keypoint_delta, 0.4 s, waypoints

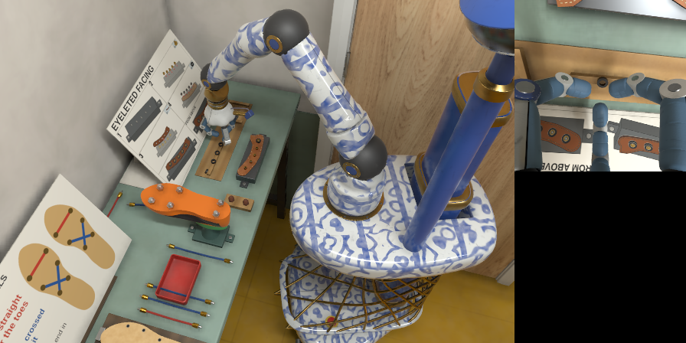R -140 1125 945, 1 100 0, -65 1 -76, 23, tips 0 -19 133, 16 9 133, -17 10 133. Base. Camera 1178, -2 81 58, 100 3 0

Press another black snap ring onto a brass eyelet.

R479505500501501503494501497t500500500i500500500m500500500
